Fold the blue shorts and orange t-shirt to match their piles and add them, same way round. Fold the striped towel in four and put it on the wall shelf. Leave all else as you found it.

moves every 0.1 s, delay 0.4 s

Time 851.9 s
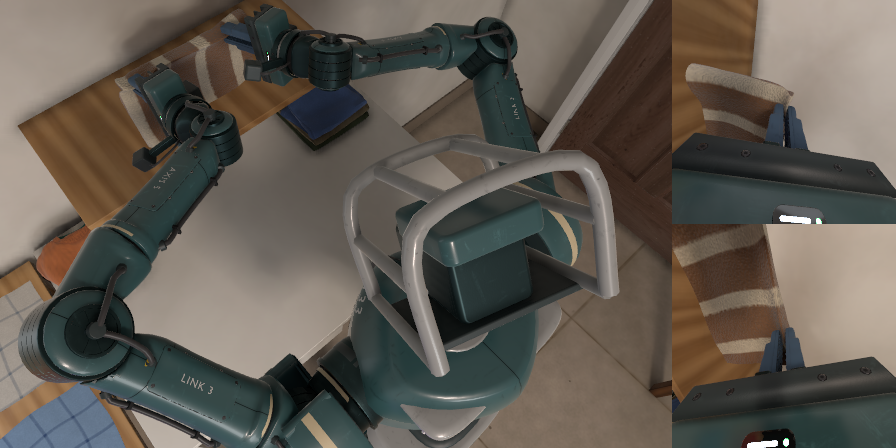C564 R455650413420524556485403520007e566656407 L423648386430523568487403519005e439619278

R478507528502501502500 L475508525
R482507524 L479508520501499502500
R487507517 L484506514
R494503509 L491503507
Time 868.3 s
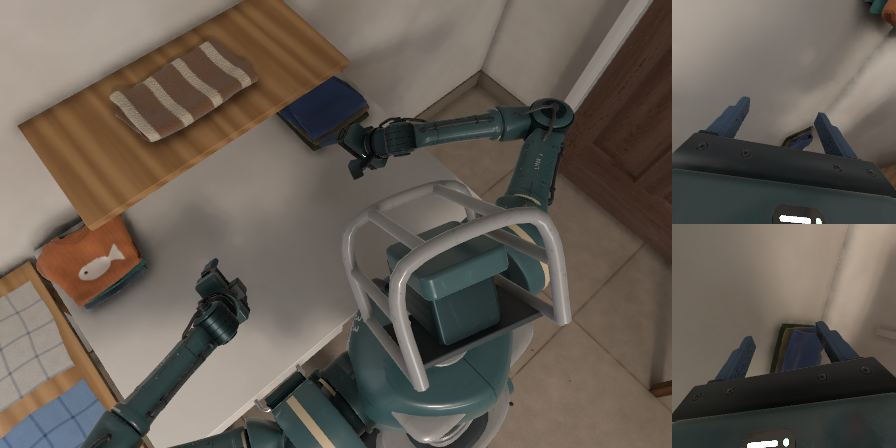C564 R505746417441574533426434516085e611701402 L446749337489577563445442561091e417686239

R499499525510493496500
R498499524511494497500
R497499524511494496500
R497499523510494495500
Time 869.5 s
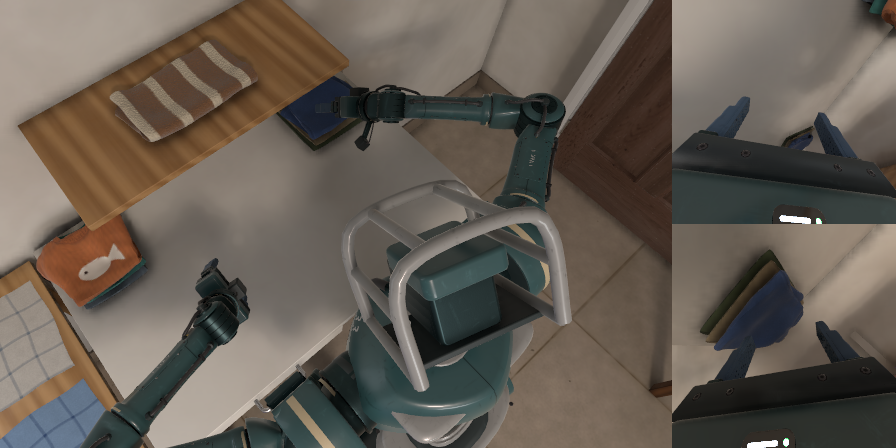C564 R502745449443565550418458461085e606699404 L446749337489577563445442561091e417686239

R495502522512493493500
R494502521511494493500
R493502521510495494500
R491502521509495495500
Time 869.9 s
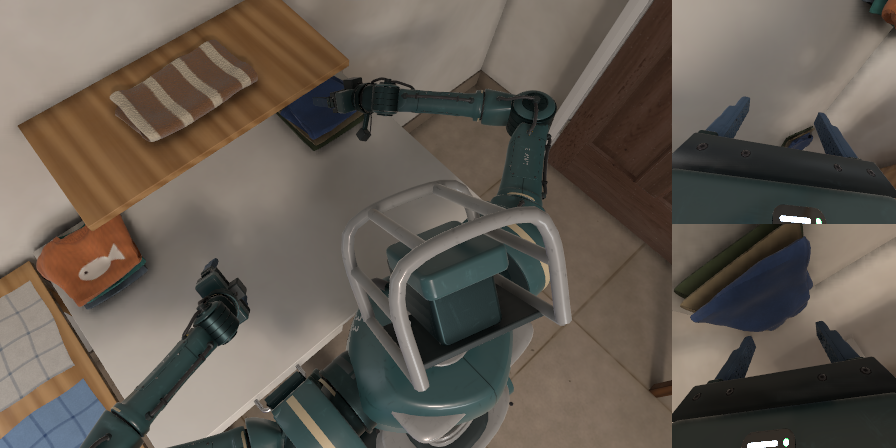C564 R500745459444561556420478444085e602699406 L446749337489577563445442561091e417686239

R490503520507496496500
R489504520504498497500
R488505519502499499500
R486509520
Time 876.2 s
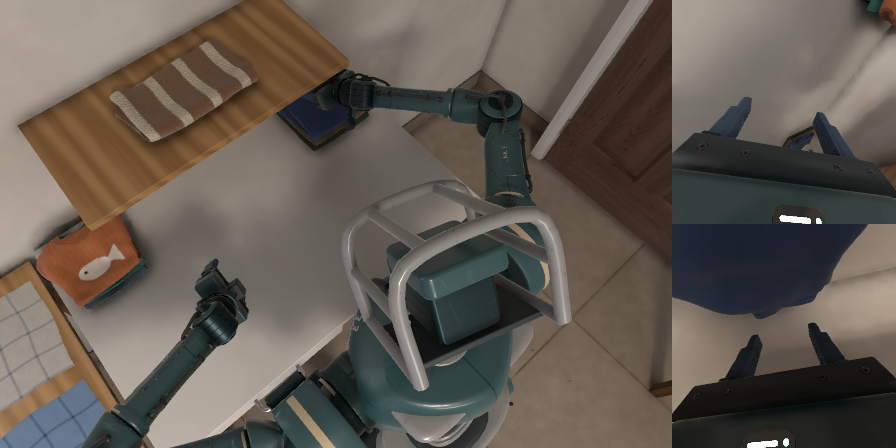C564 R489749467444556561427500432066e589702409 L444749336488577563450440563080e417686237

R497496462500497500500 L485497496498511513500
R496496464500497500495 L486497496497511513494e503505490
R495497465500497500500 L486498497497511513500
R493497467500497500496 L485498497498511513494
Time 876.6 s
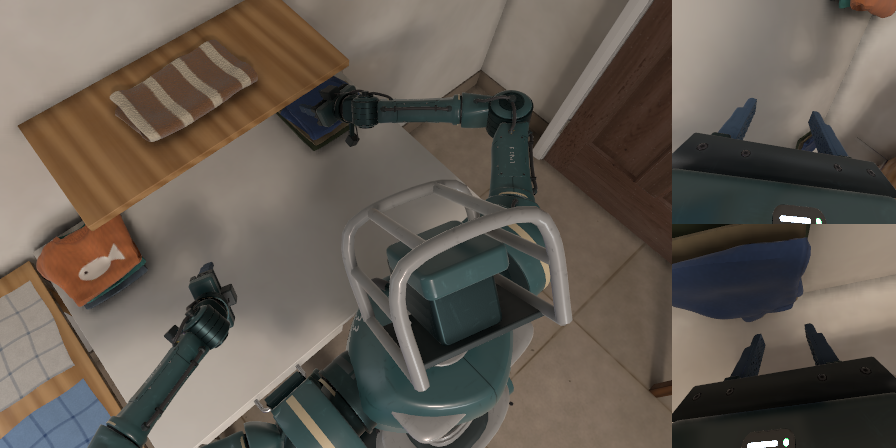C564 R489747450441556558430501429053e594702408 L438748335484576564474435571067e419687232

R491498468499497500500 L485497498498511513500
R490499470500497500495 L486498498498511512493
R488500472500497500500 L486499498498510511500
R486500474500497500495 L486499498498510512494
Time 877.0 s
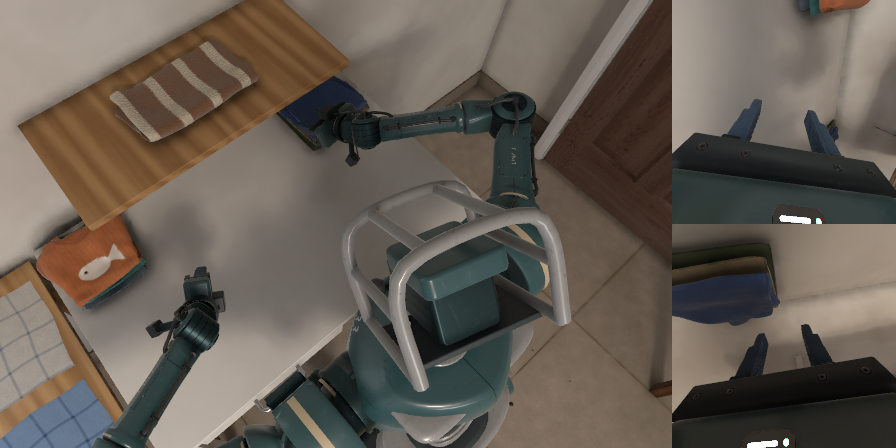C564 R486745435439556556433501426044e594703408 L432747333480574564499435576055e420689228

R485499475500497500500 L486498499498510512500
R485500476500498500495 L485499499498510512494
R484500476500498500500e479501501 L485499499497510512500e502504494
R484500476500497501495e481500501 L486499499497511512493e502506495
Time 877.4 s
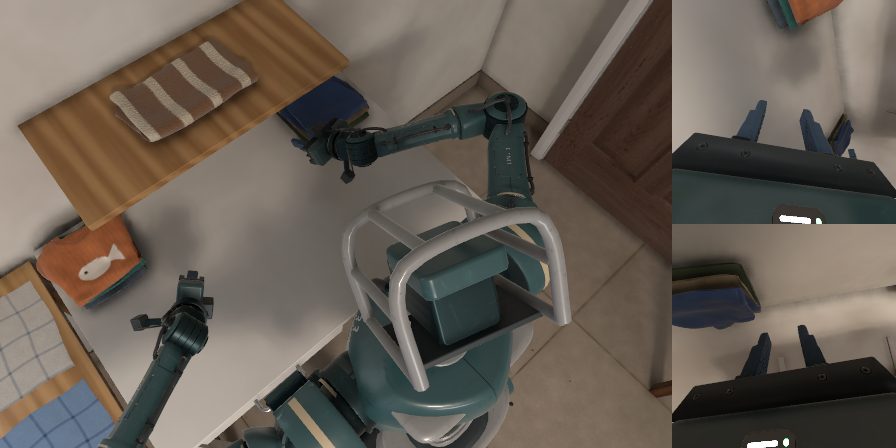C564 R481745423436556553436501423034e589704409 L426746332477573565523439576042e421690225

R484500477500497501500 L486499499497511512500e502504495
R483501477500498500495 L486499500497510513494
R483500477501498500500 L485499501496510513500
R483501478501497501495 L485500501496511513493
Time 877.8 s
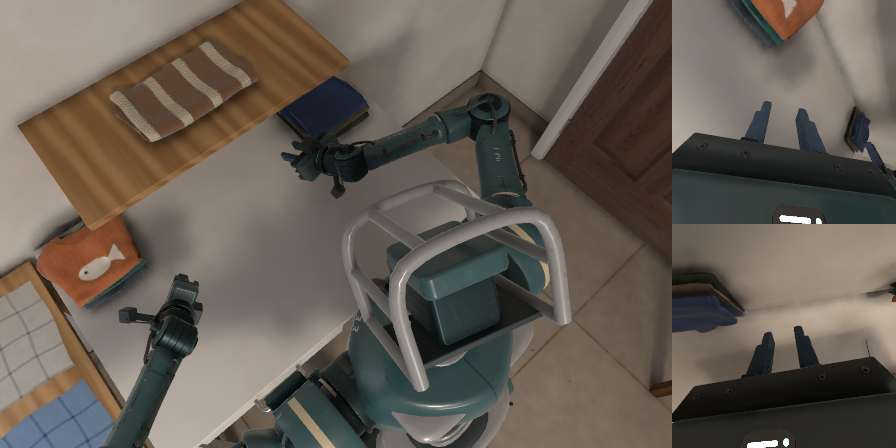C564 R474745412434556551439500421024e581704409 L419745332474571566545448573029e422691223

R483501478500497501500 L486499501496511513500
R482501478500498500495 L486499501495511513494
R481501478500498500500 L485499501495511513500
R481502479500498501500 L485500501495510513500
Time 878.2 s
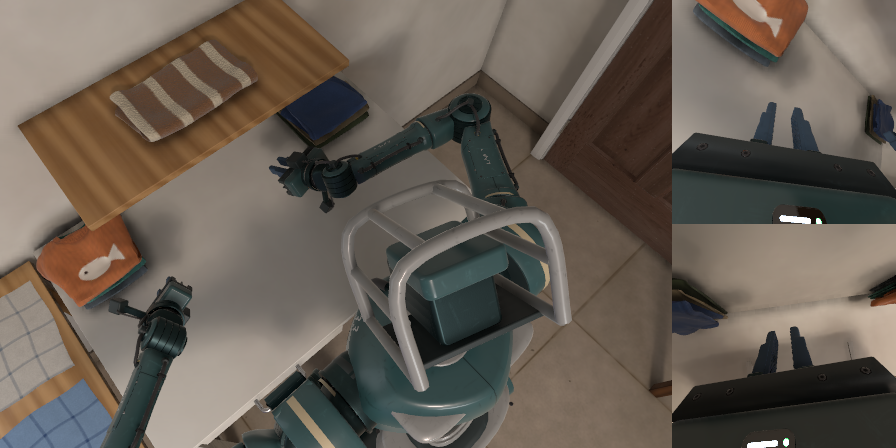C564 R467745402432555549442501418014e571706409 L413745332471569567565463566016e422691222

R481502480501498501500 L486500501495510513500
R482502480501497501492 L486500502495511513491
R485501484 L488500502495509510500
R489501489 L492499502496506507500
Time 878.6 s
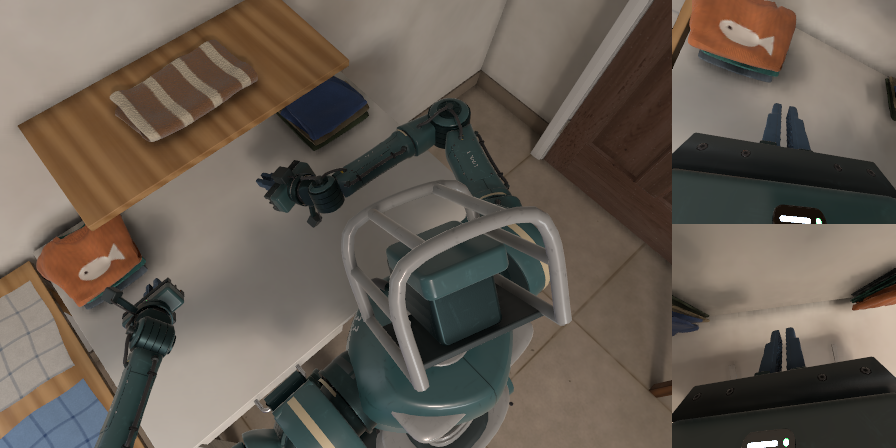C564 R459746393430554547445500417008e560708407 L406745333468568566580482557009e422691223

R494500495 L496499501498503504500
R498500498500499500500
hold
hold
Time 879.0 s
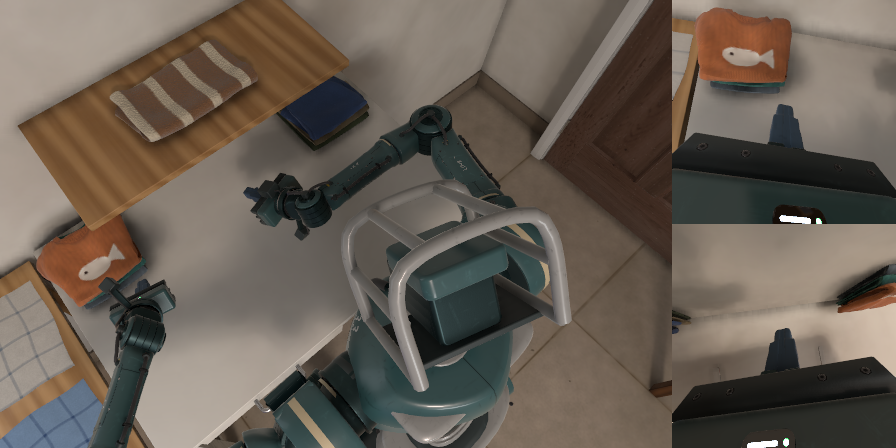C564 R452746386429553545447501415000e552709404 L401744334467567566589499546000e422690224

hold
hold
B500501500
B500505500
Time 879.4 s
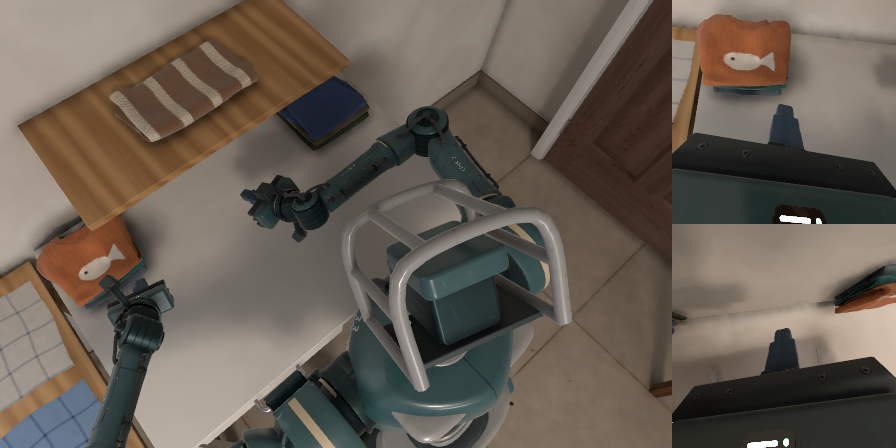C564 R452746386428553545448501415000e552709404 L401744334466567566589500545000e422690224

B500511500
B500517500
B500522500
B500527500
B500530501
B500533501
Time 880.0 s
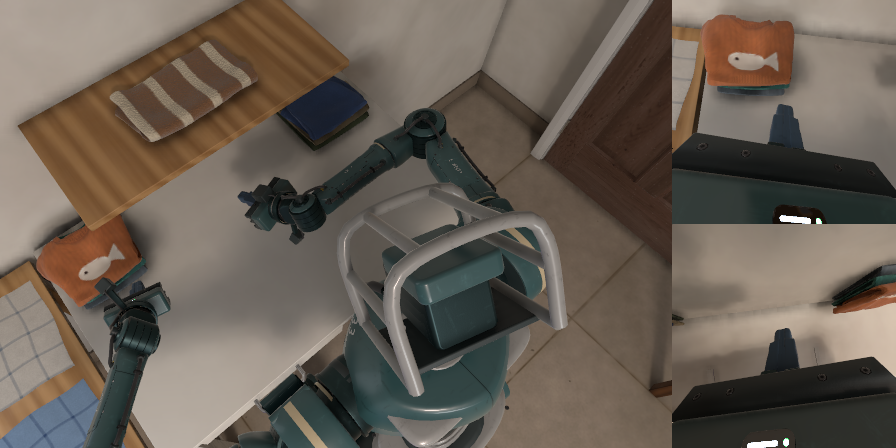C564 R449746383428553545448501415000e549709401 L398744331466567566589500545000e418690221

B500535500
B500536500
B500535500
B500534500
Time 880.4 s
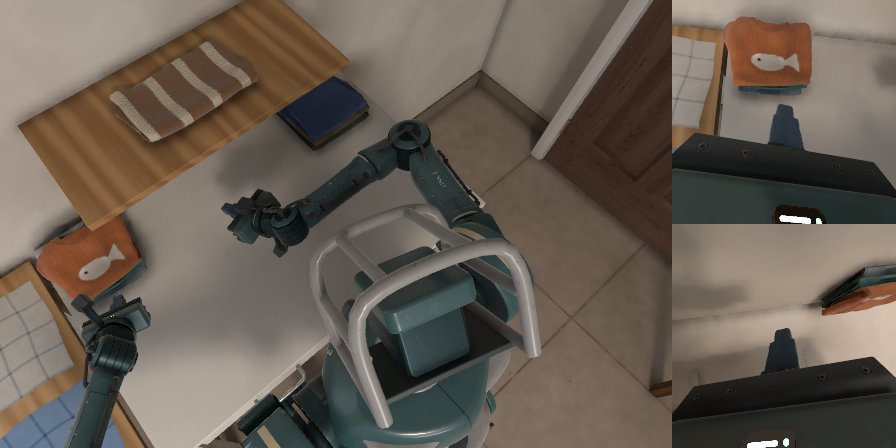C564 R439746374428553545448501415000e539709393 L388744322466567566589500546000e409690213

B500532500
B500530501
B500526501
B500521500
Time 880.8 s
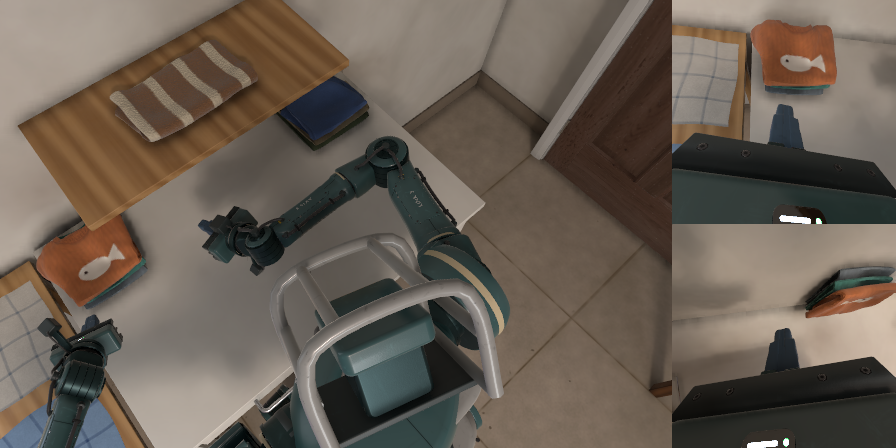C564 R427746364428553545448501415000e527709383 L377745312466567566589500546000e397690203

B500516500
B500510500
B500505500
hold
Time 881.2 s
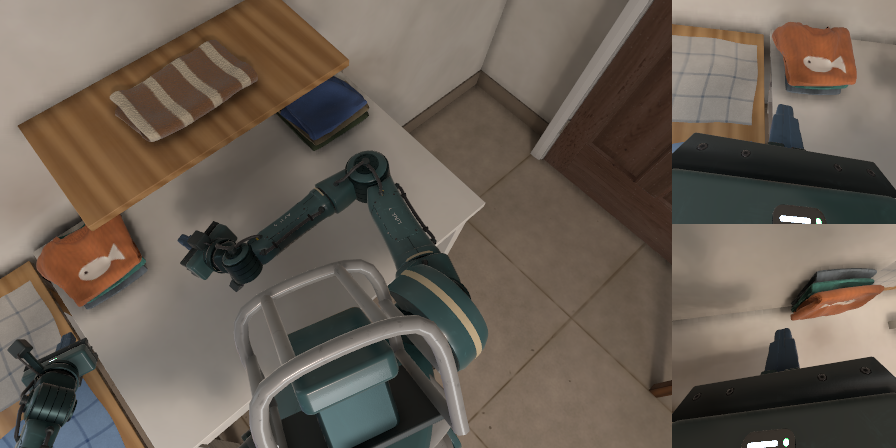C564 R418746356428553545448501415000e519709375 L368745304466567566589500546000e389690195

hold
hold
hold
R496500504 L494500505
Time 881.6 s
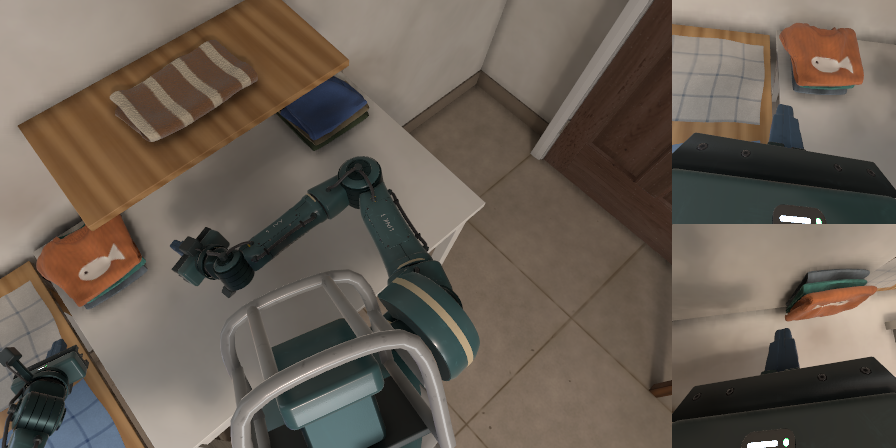C564 R416746354428553545448501415000e516709373 L366744302466567566589500546000e387690193

R492500509 L488501511500501500500e495501511
R487501515500499501500 L481503517500502500500
R483503518 L476504521500502500500
R481504520501499501500 L475504523501502501500
R481504520501499501500 L476505523501502501500
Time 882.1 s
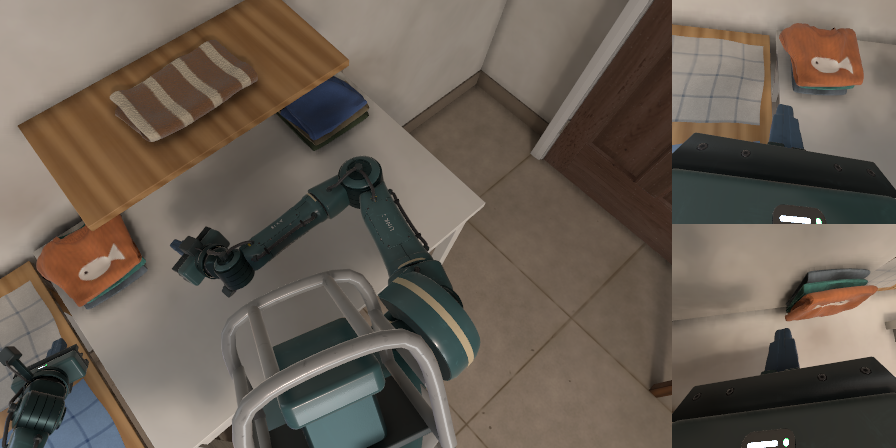C564 R415746356428553545448501415000e516709373 L364744304466567566589500545000e386690195

R481505520500499502500 L477506523501502500500
R480506521500499502500 L477506523
R480506521 L478507522501501501500
R480506521 L479507522
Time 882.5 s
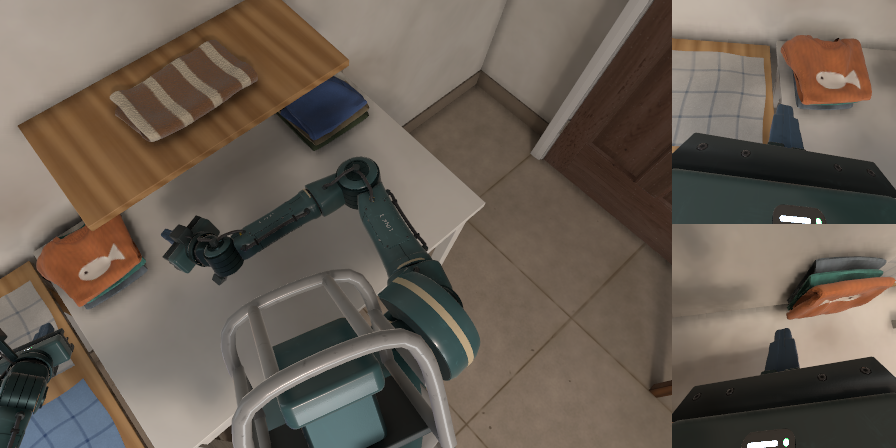C564 R408748364427552544449501414000e514709372 L354746313468567567590500543000e382688206

R479507520501499501500 L480508522
R478509520 L480508523
R476511519 L481510523501500500500
R474510516500500501500 L483511522
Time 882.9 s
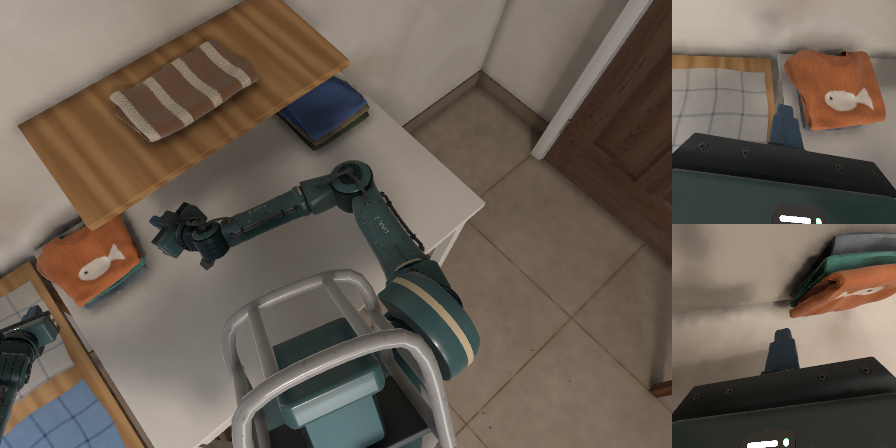C564 R399750373425550543450500414000e510710370 L345749323470566569591500541000e380688218

R478509513 L486510517501500501500
R485507510 L491507512
R492503505 L495504506
hold
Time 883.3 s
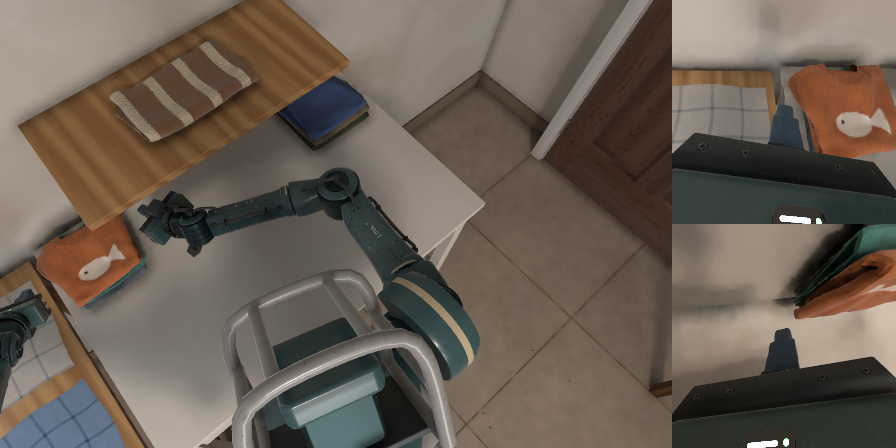C564 R389755381424549543450500413000e502712365 L337753333470565570591499540000e380693231

hold
hold
R499501501 L499501501501498498500e501496503
R497503501 L498504503503495496500e501498505
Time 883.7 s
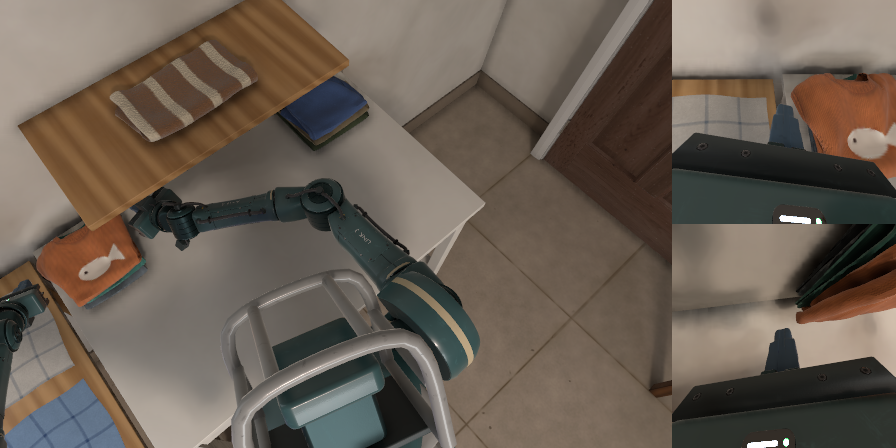C564 R383757385424549543450500413000e498713362 L333756338469564570591500540000e380696235

R495505501501500501500 L496507505504492494500
R493506502 L495510506505491492500
R493505503 L495509507506490491500
R493504502 L495510506505490491500
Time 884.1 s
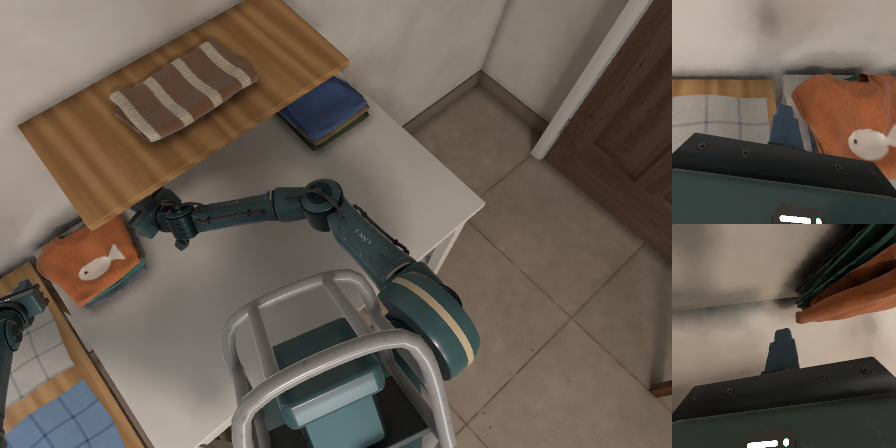C564 R383757385424549543450500413000e497713362 L333756338469564570591497542000e380695236

R493505502 L495509506505490491500
R493505502500500501500 L495509506506491491500
R495504502 L496507505505492493500
R496503501 L497506503503494495500
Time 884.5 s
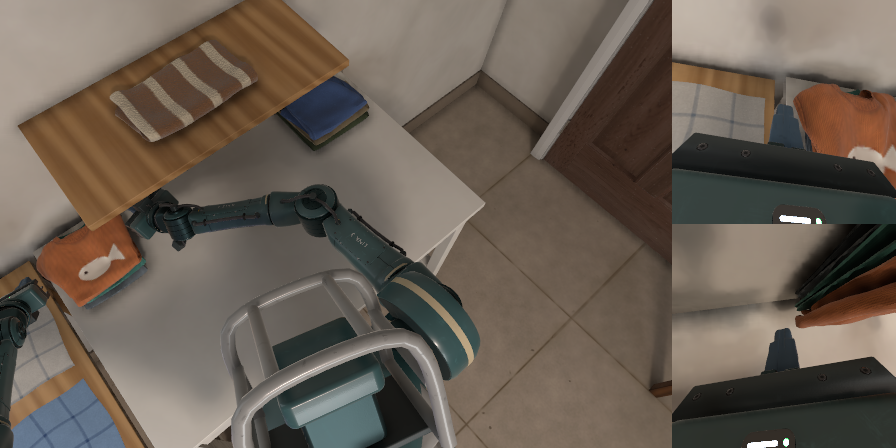C564 R380760386424548544450500413000e494715359 L331760341467563571583483554000e381698240

R498502501
hold
L500500500500500500500
hold
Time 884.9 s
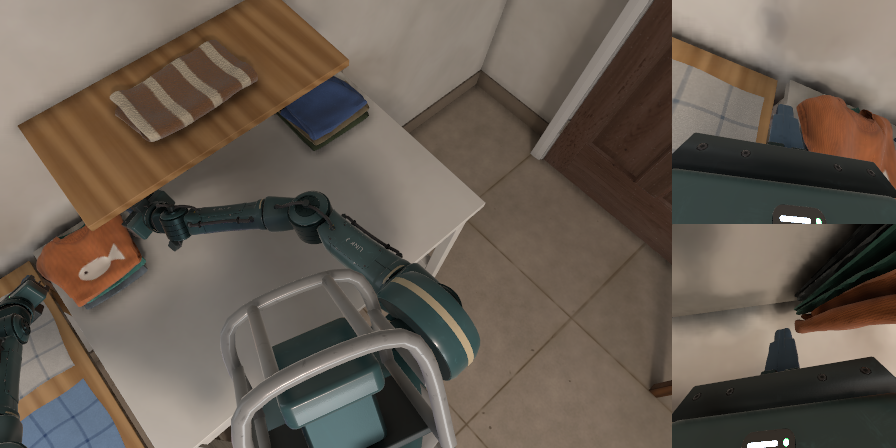C564 R377761387423547544450500413000e491716356 L329764343466562571572469562000e382702244

L501501501
R499500500 L502501502
R499500499 L503500503
R498500498 L503499504
R498500499501501500500 L504499504
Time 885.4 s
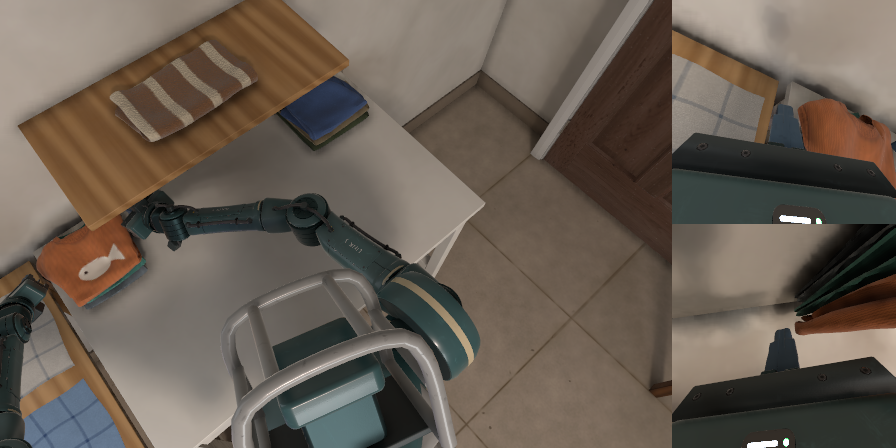C564 R377762387423547544450500413000e491716356 L329764343465562571571468563000e382702244

R498500499 L504500504
R499500499500500500500 L504500504
R499499499 L503500504
R498499499 L503499505
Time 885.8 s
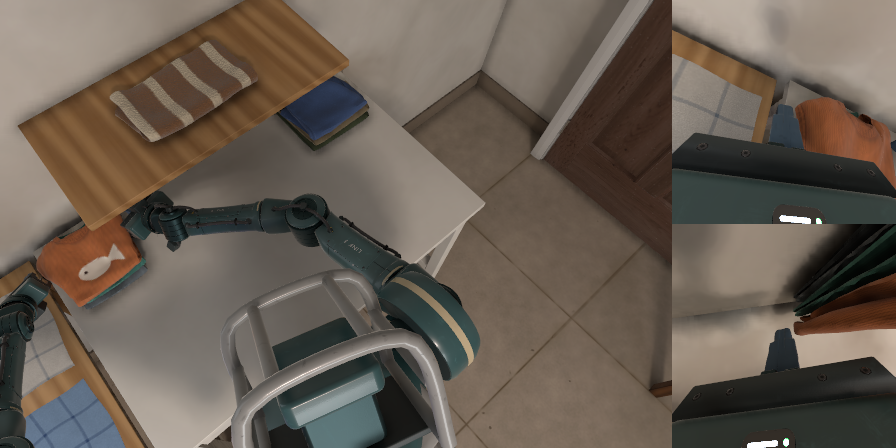C564 R376762387423547544450500413000e490716355 L330764345465562571571468563000e382701245

R498500499 L504499505
R498500498 L504500504
L504500504
R498500498 L504499504
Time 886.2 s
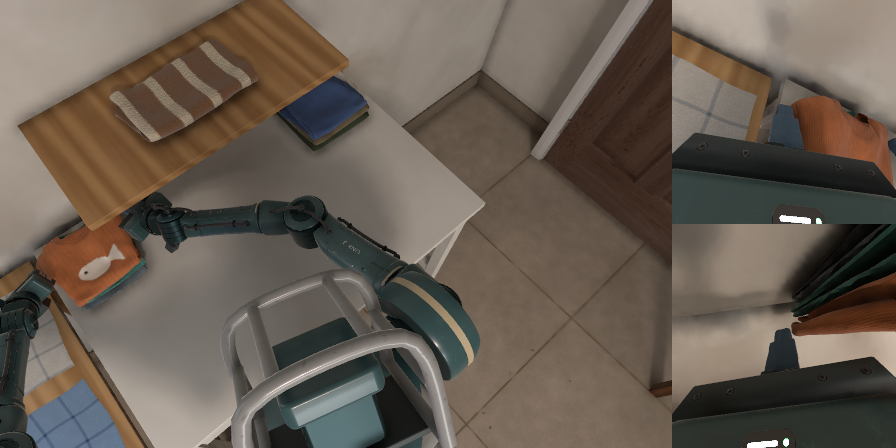C564 R376762386424547544450500413000e490716354 L332764347465562571571468563000e382700247

R498500499 L504499504
R498500499 L504499504
R499500499 L503498504
R499500498 L503496504
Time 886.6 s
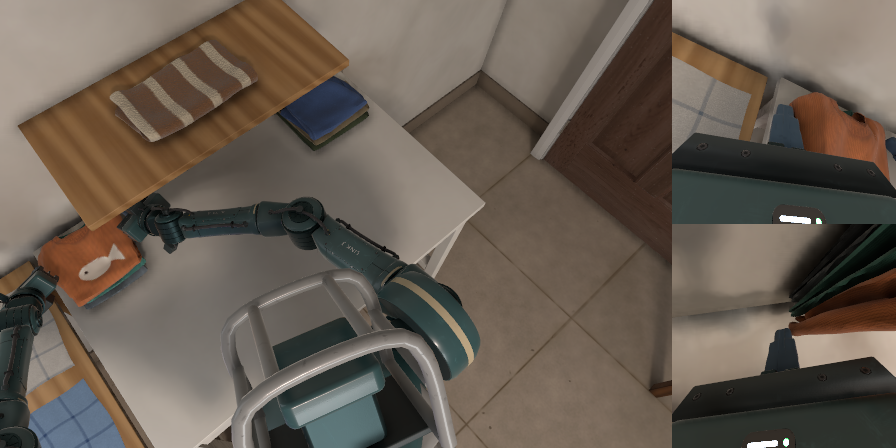C564 R375762386424547544450500413000e489716353 L333764349465562571571468563000e383699248

R498500498 L503496503
L503496503
R498500498 L503497503e500501499
L504497504e500502500
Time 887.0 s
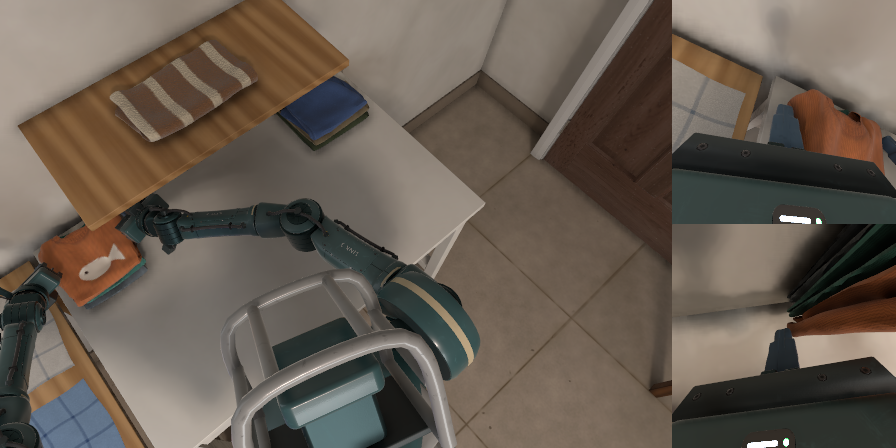C564 R374762385424547544450500413000e488716353 L335763350465562571571468563000e383698249

R498500499 L504498503e500500501
R499500499 L504498504e500502502
R499501498 L504500504
R499500499 L504500504
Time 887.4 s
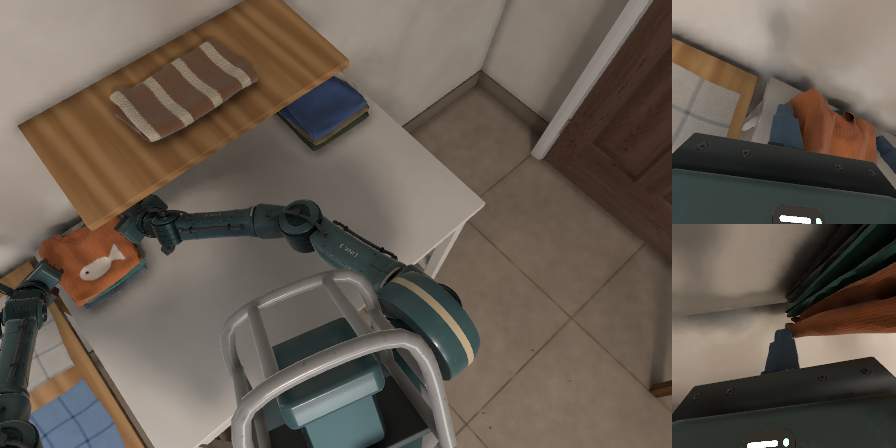C564 R374762384424547544450500413000e487716352 L336762352465562571571468563000e383698249

R499499499 L504499504
R499500499 L504500504
L504500504
R499500499 L504500503
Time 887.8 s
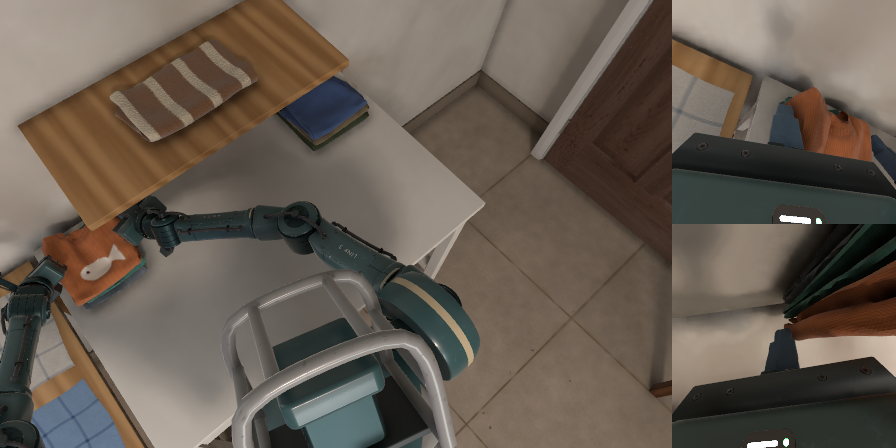C564 R373762384424547544450500413000e487716351 L338761353465562571571468563000e383698250

R499500499 L503500502
L502500501
hold
hold
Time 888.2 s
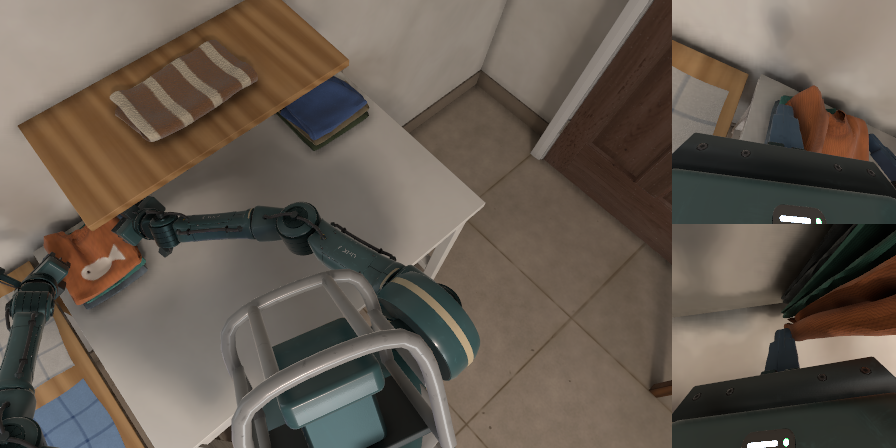C564 R373762383424547544450500413000e486716351 L340761355465562571571468563000e384698251

hold
R501500501 L497500498
R503500502 L495500495
R505499504 L493499492
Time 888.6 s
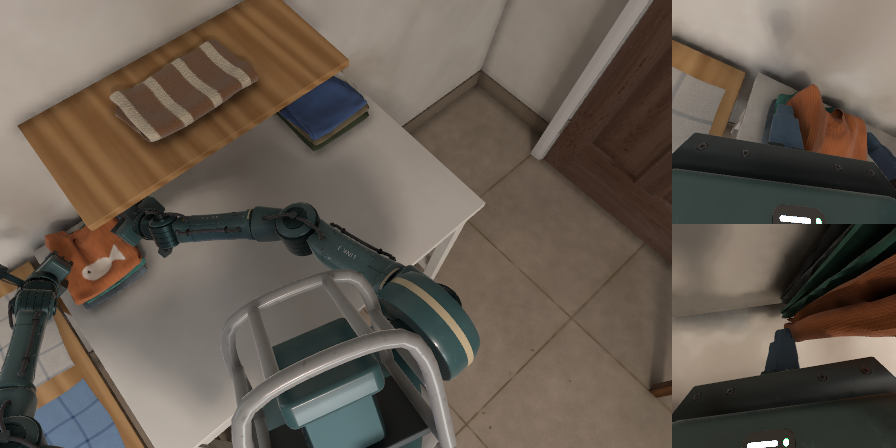C564 R372762383424547544450500413000e486716351 L341761355465562571571468563000e384698251

R506498504 L492499490
R507498504 L491499490
R506498502 L492498490
R506497502 L494497491
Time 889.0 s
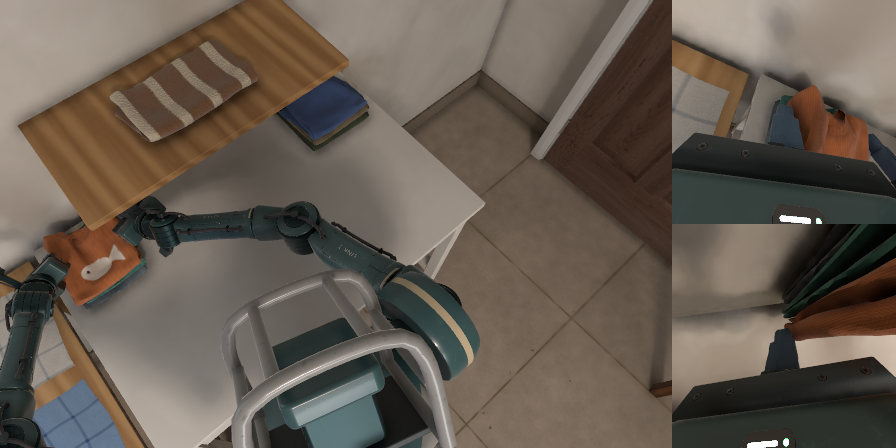C564 R374762384424547544450500413000e488716352 L339761353465562571571468563000e383698250

R506495501 L496496492
R506494500 L497494493
R506493498 L497492492
R506492498 L497490492
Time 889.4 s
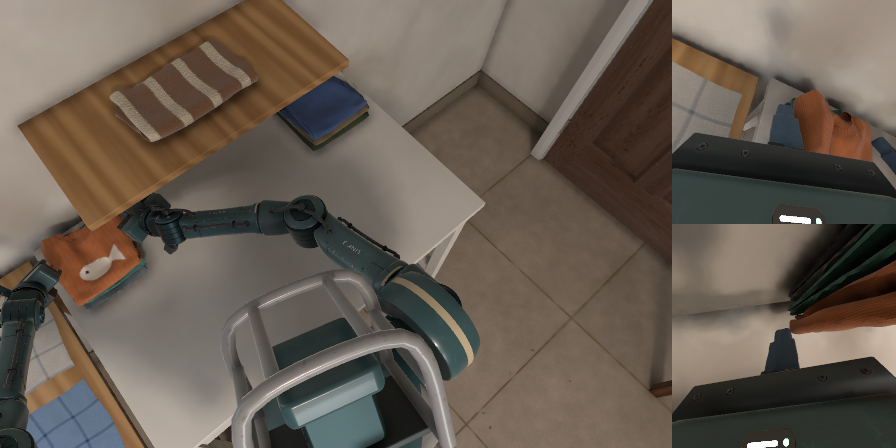C564 R376761385423547544450500413000e491716355 L335760349465562571571468563000e382698246

R507490497 L498488492
R507489496 L500486492
R507489495 L501486493
R505491496 L501488495
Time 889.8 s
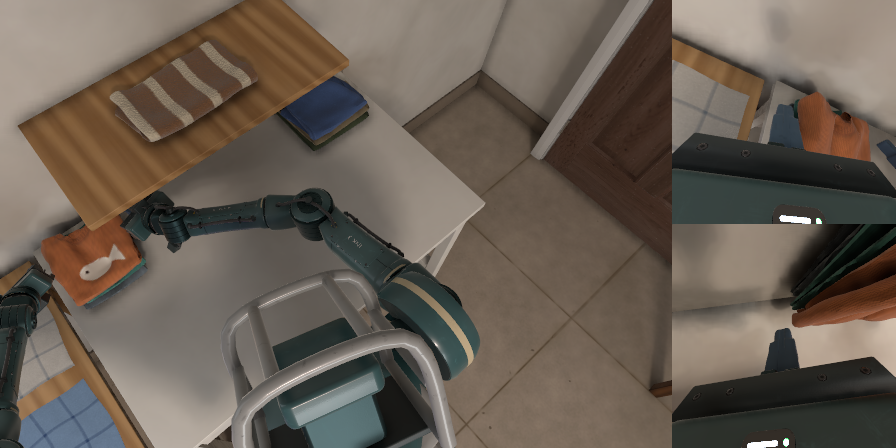C564 R379758385424547544450500413000e494714359 L334756346465561571571468563000e381696242

R503493497 L502492497
R502496499 L500495499
L500498500
L500500500
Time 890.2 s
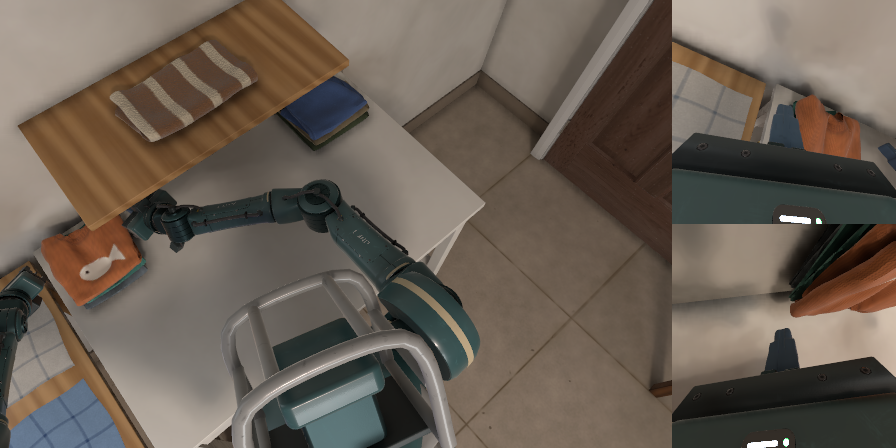C564 R382753383423547544450500413000e497712362 L334751343465562571571468563000e380693238

hold
L500500500500500500510
L501500504501498501508e501495506
L503499508502496502519e502493508
L506498513503495503500e502498509
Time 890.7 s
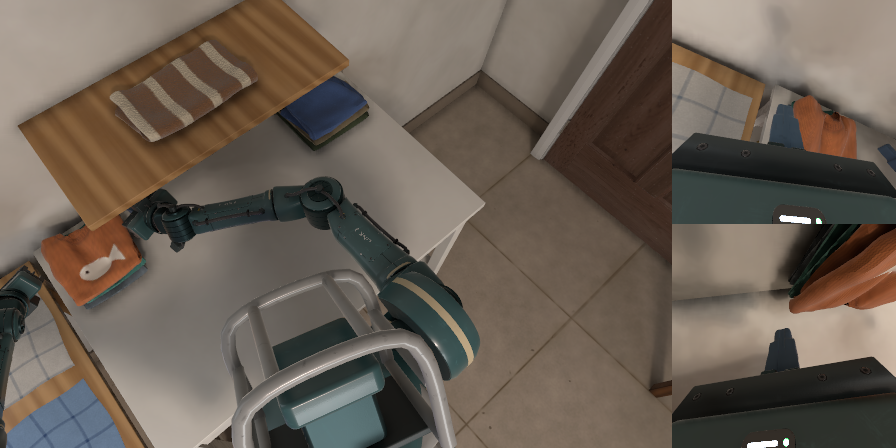C564 R382752383424547544450500413000e498711363 L334749342465562571571468563000e380693237

L507497517504494504524e502505510
L507498519505493504500
L507497518505492504512
L505497514504493503500
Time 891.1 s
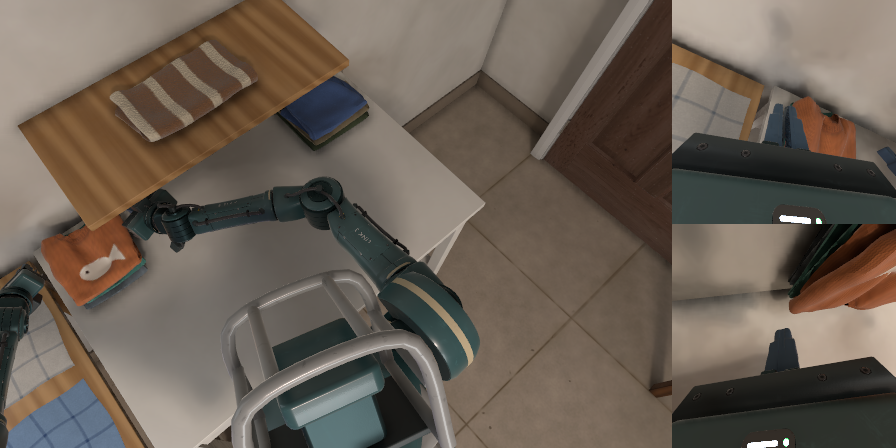C564 R382752383424547544450500413000e498711362 L335749345461559571569468565012e381691240

L503497510503495503500
L501498506
hold
hold
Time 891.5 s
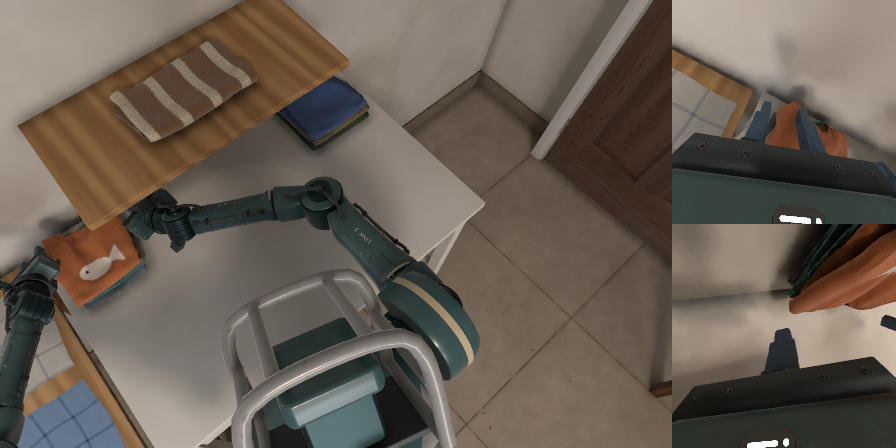C564 R382752382424547544450500413000e498711362 L338748352451552570564467570038e382697245

hold
L500501500
L500503500
L500505500
